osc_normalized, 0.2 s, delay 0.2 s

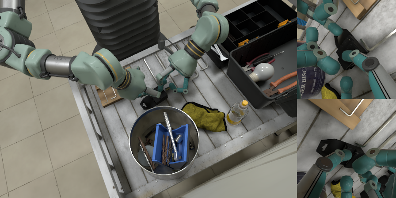R 540 -82 42, -7 36 -93, -13 92 37, 10, tips 0 1 147, 16 9 109, -17 9 108. L 551 -28 36, 10 -78 -62, -92 16 -35, 9, tips 0 0 146, 16 -10 109, -16 -9 108. Base. Camera 858 -148 643, -43 9 -90, 44 89 -12

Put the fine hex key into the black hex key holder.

[0.027, -0.068, 0.044, -0.107, -0.064, 0.165, 0.87, 0.000, 0.000, 0.000, 0.000, 0.000, 0.000, 0.000, 0.000, 0.000, 0.000, 0.000, 0.000, 0.000, 0.000, 0.000, 0.69, 0.000, -0.007, 0.000, 0.000, 0.000, 0.000, 0.000, 0.000, 0.000, 0.000, 0.000, 0.000]
